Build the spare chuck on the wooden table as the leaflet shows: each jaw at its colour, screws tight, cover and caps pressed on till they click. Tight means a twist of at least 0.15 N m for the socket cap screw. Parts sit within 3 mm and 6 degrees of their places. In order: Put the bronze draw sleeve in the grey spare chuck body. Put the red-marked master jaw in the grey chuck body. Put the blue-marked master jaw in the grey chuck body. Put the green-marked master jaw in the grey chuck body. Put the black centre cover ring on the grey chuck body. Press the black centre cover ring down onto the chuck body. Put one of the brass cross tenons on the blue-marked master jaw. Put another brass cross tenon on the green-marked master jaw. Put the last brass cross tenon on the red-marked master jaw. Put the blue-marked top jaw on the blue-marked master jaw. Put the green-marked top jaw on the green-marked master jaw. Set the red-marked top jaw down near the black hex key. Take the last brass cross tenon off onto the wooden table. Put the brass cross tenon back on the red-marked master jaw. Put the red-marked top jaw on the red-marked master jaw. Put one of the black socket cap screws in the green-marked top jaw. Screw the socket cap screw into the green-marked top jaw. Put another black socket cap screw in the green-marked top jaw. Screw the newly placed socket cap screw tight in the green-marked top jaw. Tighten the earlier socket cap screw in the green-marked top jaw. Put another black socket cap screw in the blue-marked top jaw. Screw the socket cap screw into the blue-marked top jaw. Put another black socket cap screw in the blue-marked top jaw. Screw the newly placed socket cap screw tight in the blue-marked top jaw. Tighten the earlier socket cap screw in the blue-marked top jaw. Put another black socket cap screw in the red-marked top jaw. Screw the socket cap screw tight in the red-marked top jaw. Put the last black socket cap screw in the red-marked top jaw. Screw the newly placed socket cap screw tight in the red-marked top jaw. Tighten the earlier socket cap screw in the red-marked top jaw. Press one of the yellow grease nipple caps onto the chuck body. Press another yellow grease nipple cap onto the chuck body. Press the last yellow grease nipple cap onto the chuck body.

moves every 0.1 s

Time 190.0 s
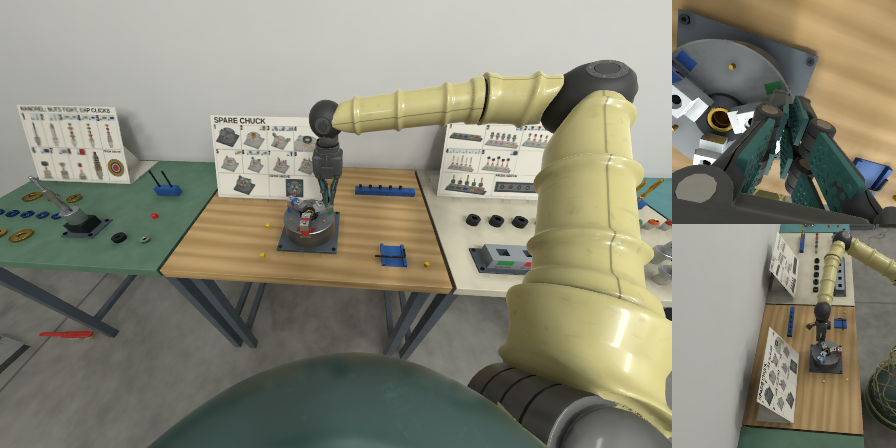C545 R496610394500600500599500485005e609532361 E485545

R499499500500552500500e497489497
R500499499500550500510e497490497
R500499499501517500505
R500499500500475500500e502506502
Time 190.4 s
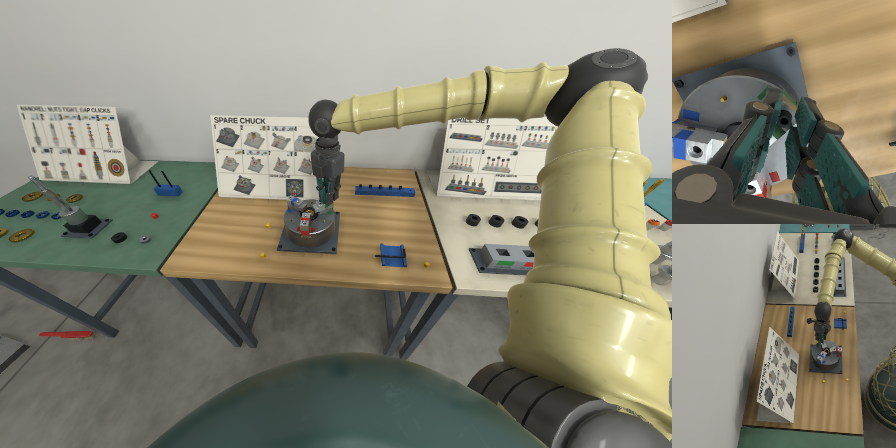C545 R496610393500600500581500441016e608528359 E485545

R500500500500453500500e504514504
R500501500500448500500
R500500499500448500500e502512503
R499499500500448499500
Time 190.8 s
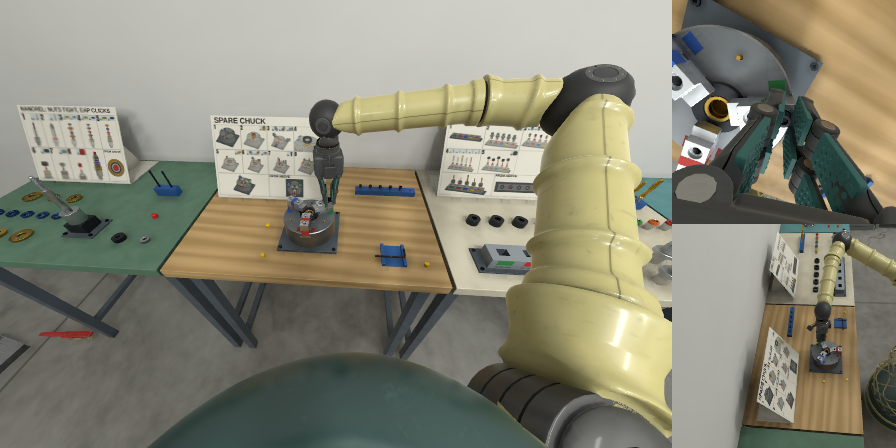C545 R496610394500600500598500521011e610534361 E485545

R499500500500448499500e501512504
R499500500500448500500
R500500500500447500500e502512503
R500500499500448500500
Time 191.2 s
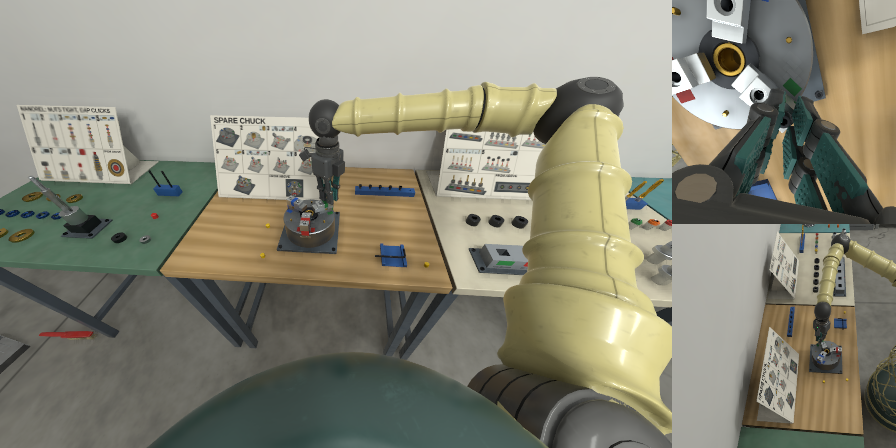C545 R496610394500600500561500579011e610538362 E485545

R500500500500448499500e501510503
R500500500500448499500
R499500500500461500489e501508502
R499500499500500500500
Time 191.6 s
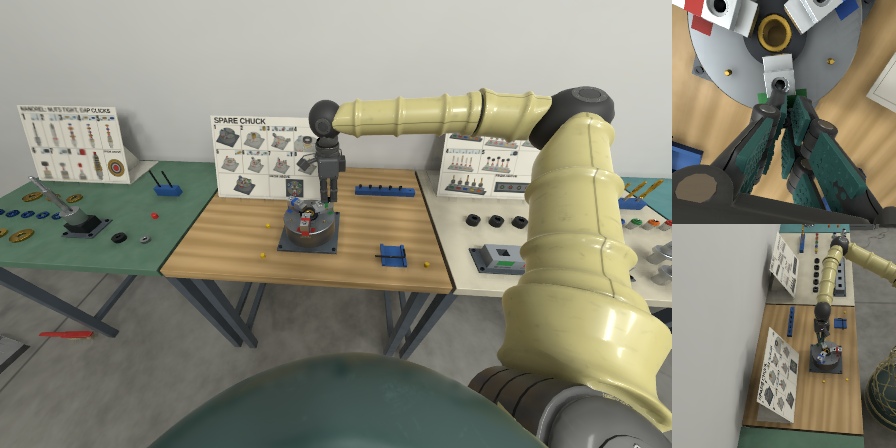C545 R496610394500600500495500600007e611542363 E485545

R500500499500536500500e499495499
R499500500500551500500
R499500500500553500500e499492498
R500500500500552500500
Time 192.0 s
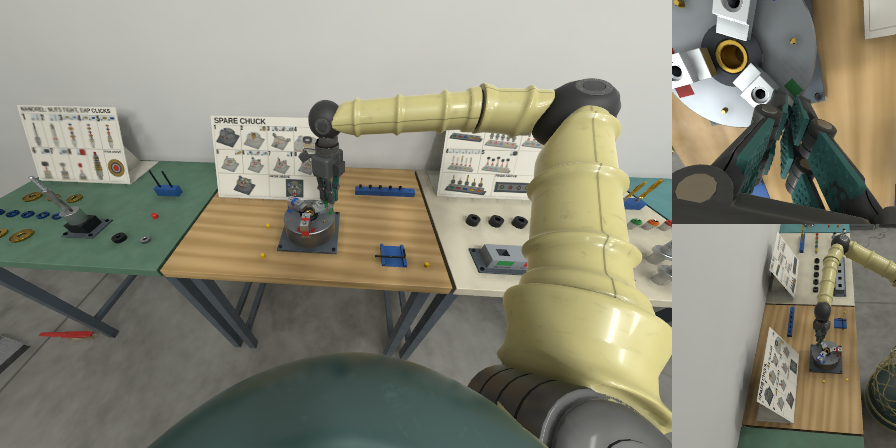C545 R496610394500600500556500583006e610539363 E485545

R500500499500552500500e499490497
R500500499501552500500
R499500499500552500500e498489497
R499500500500552500500e498492498
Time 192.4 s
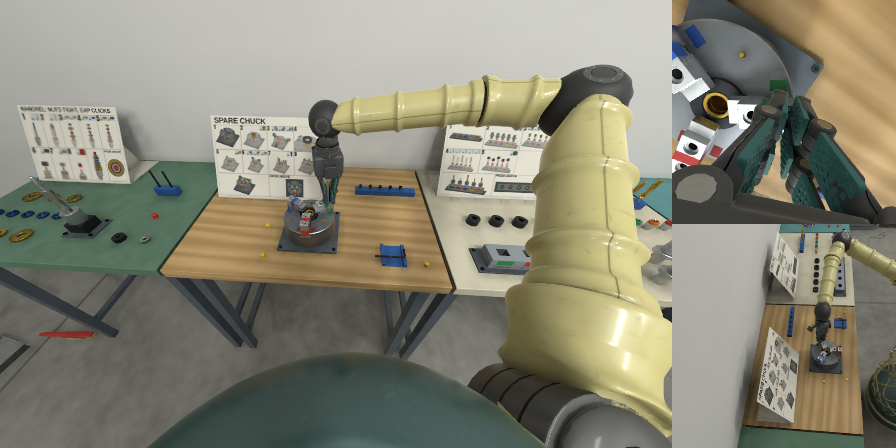C545 R496610394501600500600500508006e609534361 E485545

R499500500500552500500
R500500500501552501500e498488496
R500500500501552500500e498490497
R500500500500538500500
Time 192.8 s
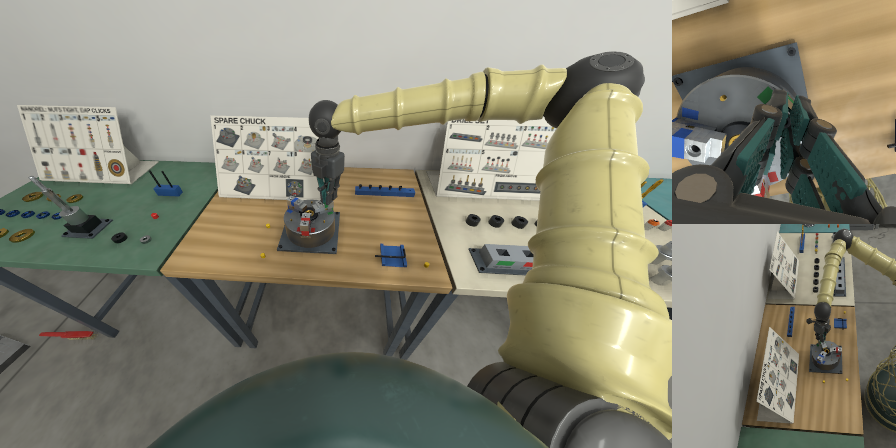C545 R496610394500600500578499437006e608530360 E485545

R500500500500517500500
hold
hold
R500499500500478500510e502505501
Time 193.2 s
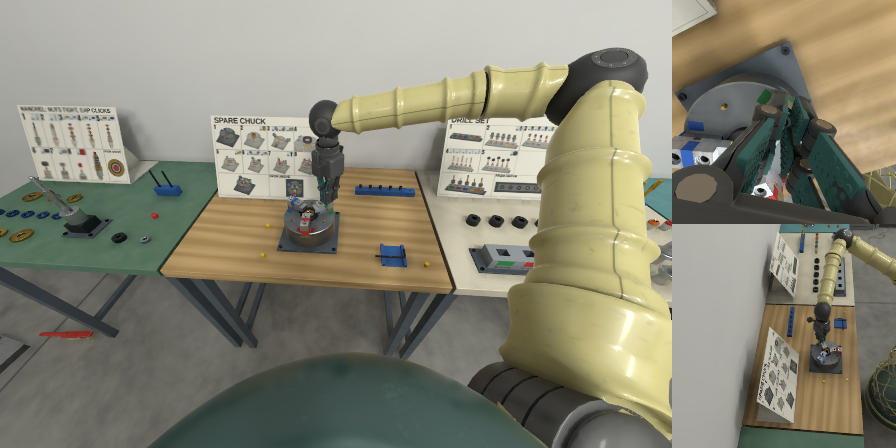C545 R496610394500600500575500434006e608528359 E485545

R500499500500456500504e504511503
R500499500500448500500e504512503
R500500500500448500500e503512503
R499500499500448500500e503512503
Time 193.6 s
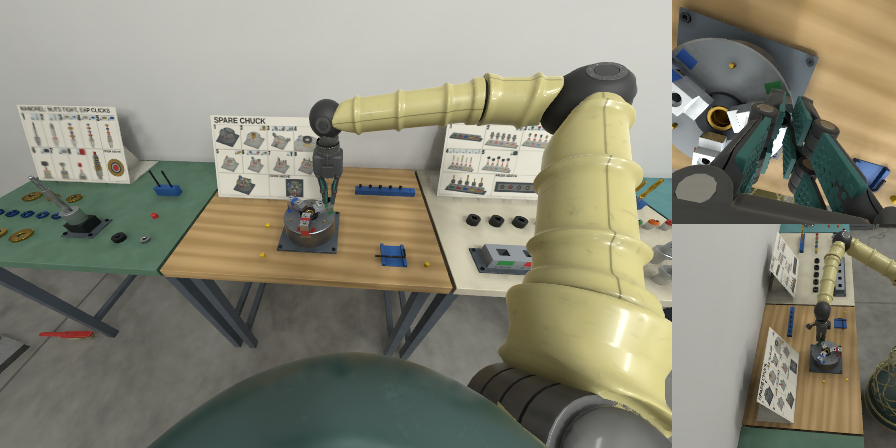C545 R496610394500600500600500496010e609533361 E485545

R499500500500448500500e502510503
R499499500500448499500e502512504
R500500500500448499500
R499500500500448500500e502509502
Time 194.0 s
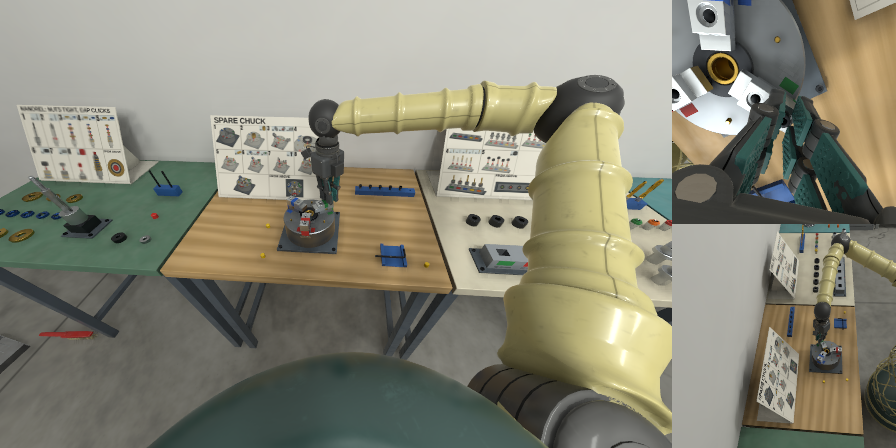C545 R496610394500600500566500575010e610538362 E485545

R499499499500448500500e503510502
R500499499500448500500
R500501500500448500500e502509502
R500500500500468500490
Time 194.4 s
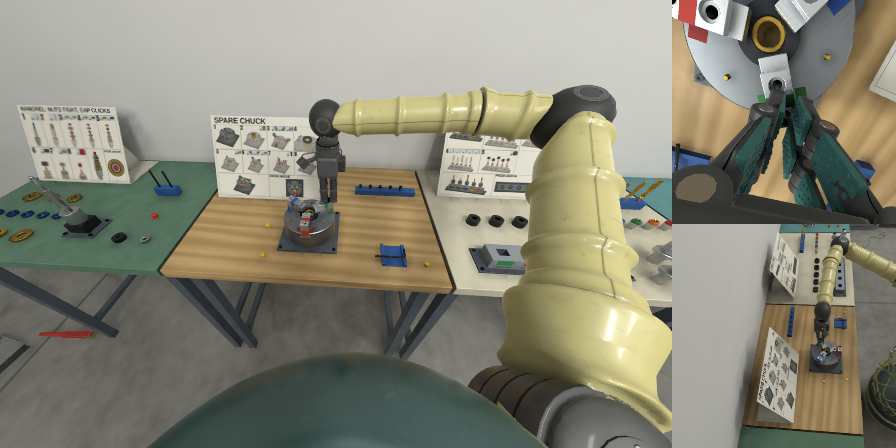C545 R496610394500600500497500600010e611542363 E485545

R500500500500509500500e500500500
R499499499500540500500
R499500499500551500500e498491498
R499500500501553500500
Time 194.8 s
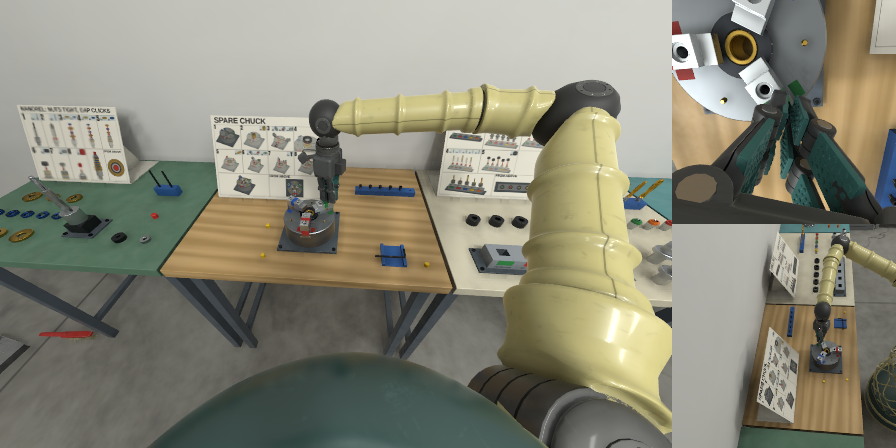C545 R496610394500600500551500586006e611540362 E485545

R500499500500552500500e498491498
R500499500500552500500
R500500500500552500500e498491498
R499499500500552500500
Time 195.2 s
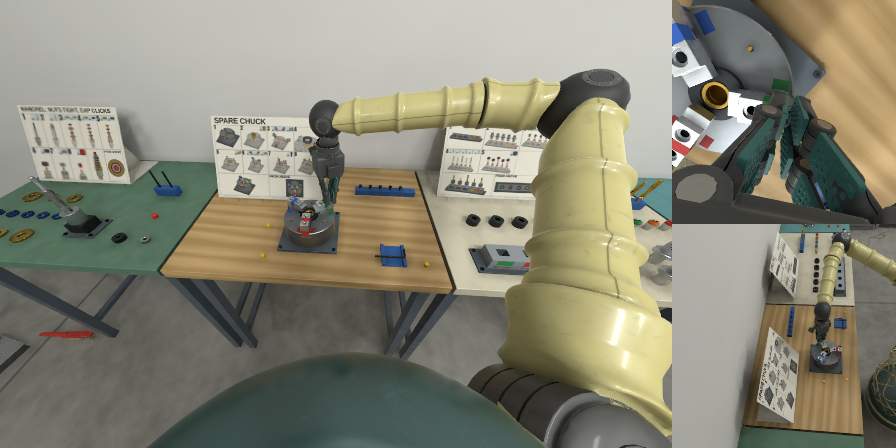C545 R496610394500600500597500524006e610535361 E485545

R499499500500552500500e497490497
R499499499501552500500
R499499499501552500500e498489497
R500499500500549500510
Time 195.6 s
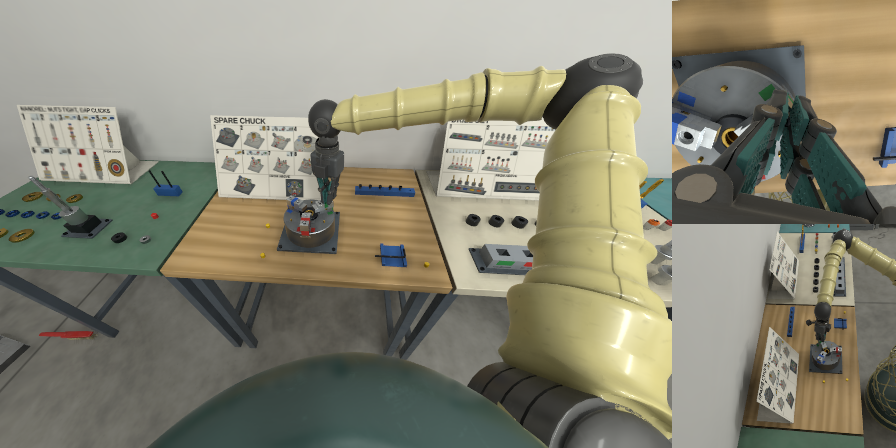C545 R496610394501600500586500448006e608530360 E485545

R500500500500517500504e500498499
R500499500500475500500
R500501500500453500500e504512503
R500500500500448500500e504513504
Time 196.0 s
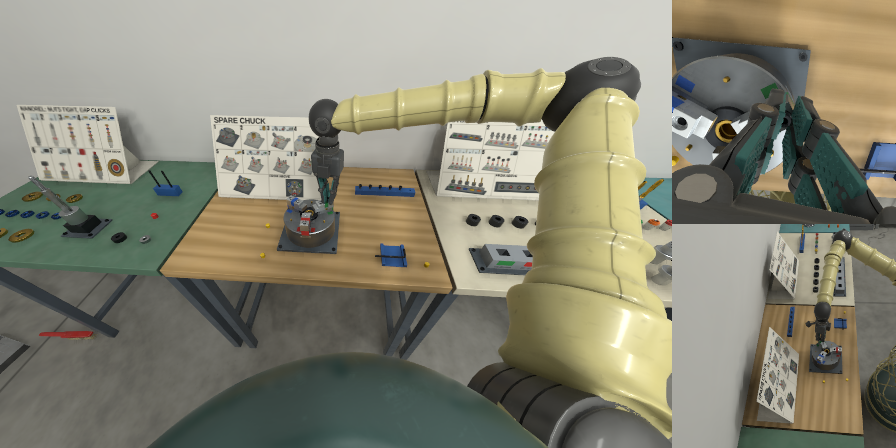C545 R496610394500600500598500482010e609531360 E485545

R500500499500448500500e503514504
R499499500500448500500
R499500500500448500500e501510503
R499500500500448499500e503511503
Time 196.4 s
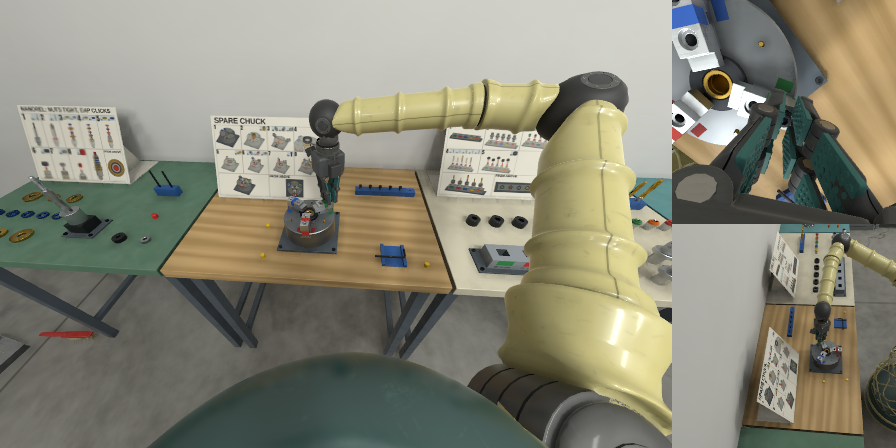C545 R496610394500600500582500557010e610536362 E485545

R500500500500448499500
R500500500500448500500e502510502
R499499499500447500500e502512503
R500500499500448500500
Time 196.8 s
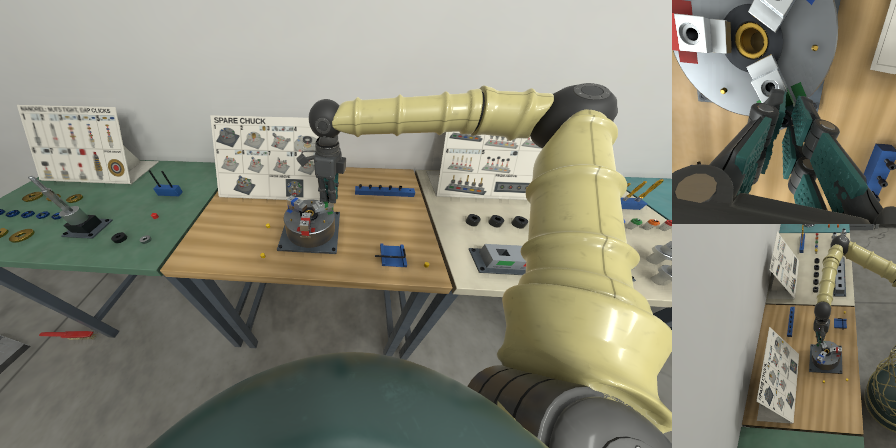C545 R496610394500600500516500599010e611541363 E485545

R500500500500461500490e500508502
R500500500500500500500
R499500500500536500500e499494499
R499500499500551500500
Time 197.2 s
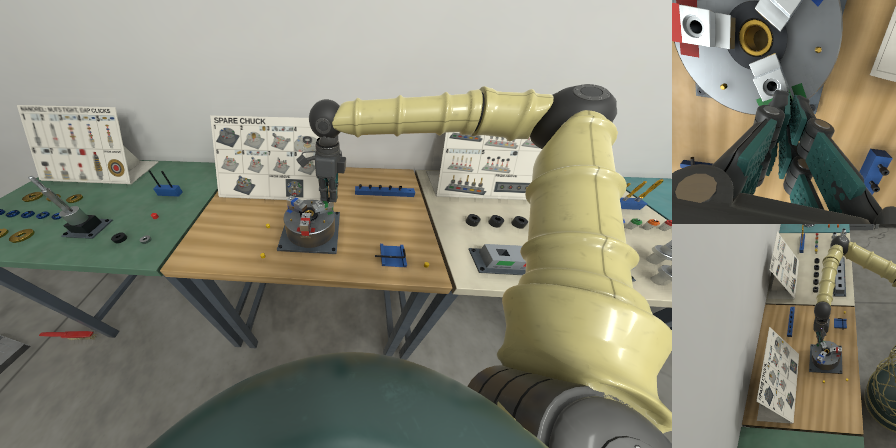C545 R496610394500600500529500596003e611541363 E485545

R499500499500553500500e498491498
R500500499500552500500
R500500500500552500500e499490497
R500500500500552500500e498491498
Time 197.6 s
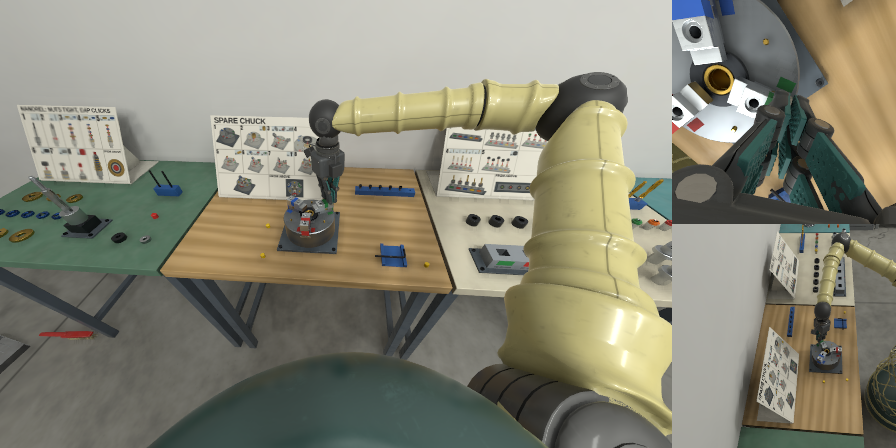C545 R496610394500600500589500546003e610537362 E485545

R500500500500552500500e498492498
R500500500500552500500
R500500500500552500500e497489497
R499500500501552500500
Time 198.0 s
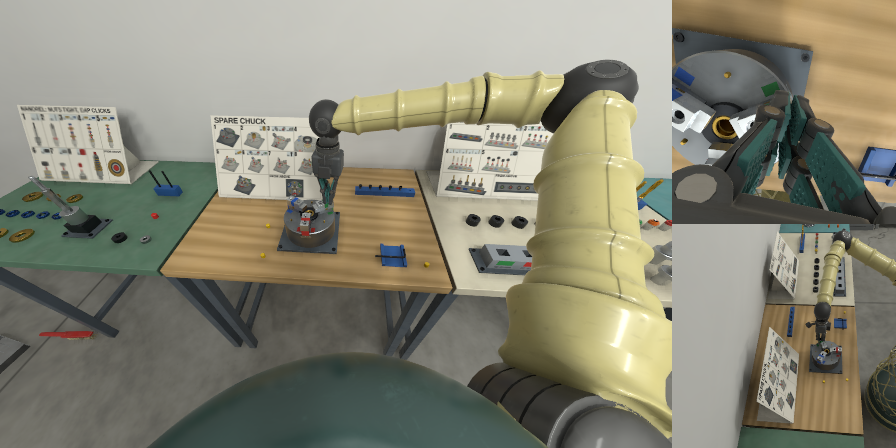C545 R496610394500600500595500470003e609532361 E485545

R499500500501552500510e497489497
R500500500500525500505
R500500500500482500500
R500500500500456500500e503510503
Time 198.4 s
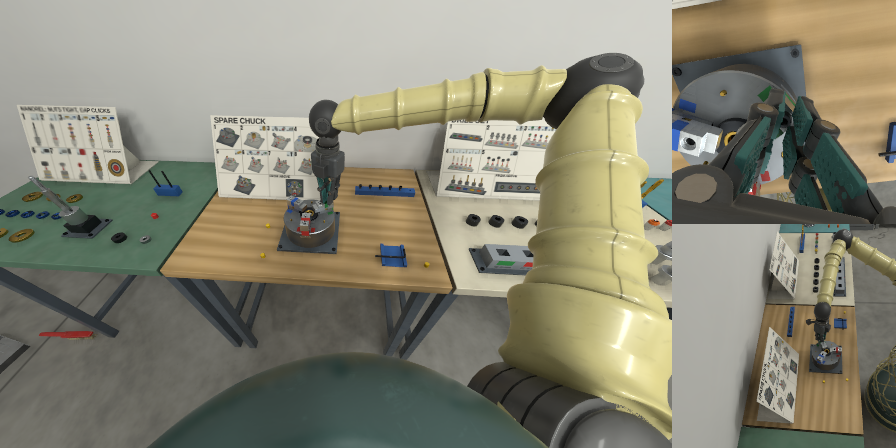C545 R496610394500600500591500460011e608530360 E485545

R499499499500448500500
R500500500500447500500e503513503
R499500500500448500500e504513503
R499500500500448499500e502512504
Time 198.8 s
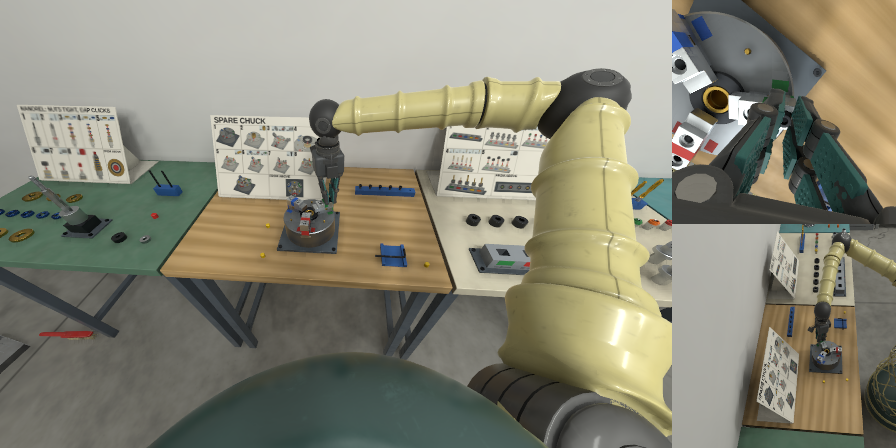C545 R496610394500600500593500537011e610535361 E485545

R500500500500448499500
R499500499500448500500e502510502
R500500499500448500500e503512502
R500500500500448500500
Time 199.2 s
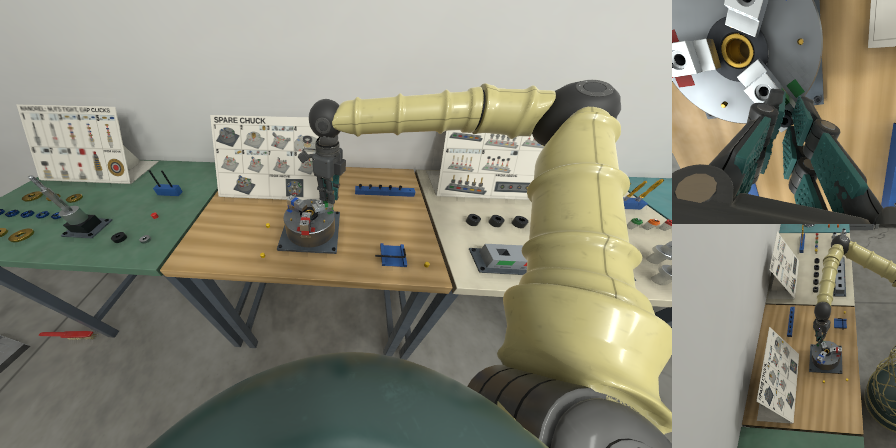C545 R496610394500600500548500588011e611540362 E485545

R500500500500448500500e500510503
R499499500500455500489
R500500500500492500500e499502501
R500500499500531500500
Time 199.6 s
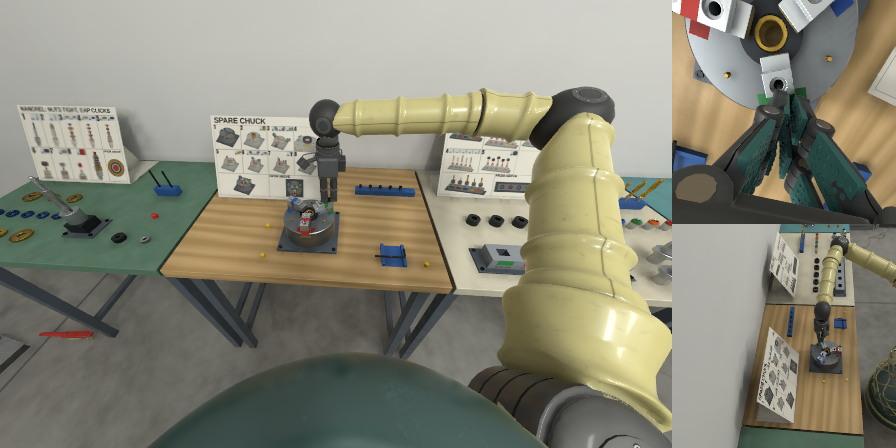C545 R496610394500600500507500600003e611542363 E485545

R499500499500549500500e499492498
R499500500500552500500
R500500500500552500500e498491498
R500500500500553500500e498492498
